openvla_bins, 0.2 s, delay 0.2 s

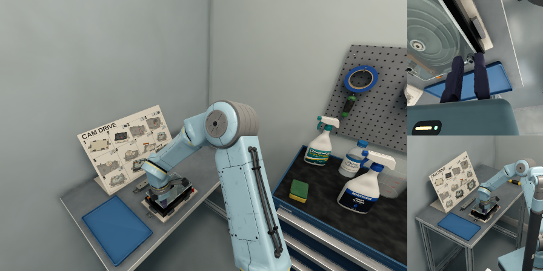R -154 267 720, 0 85 53, 56 44 -70, 17. Base. Camera 682, 0 -85 -53

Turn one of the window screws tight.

129 127 129 127 74 94 59 128 128 128
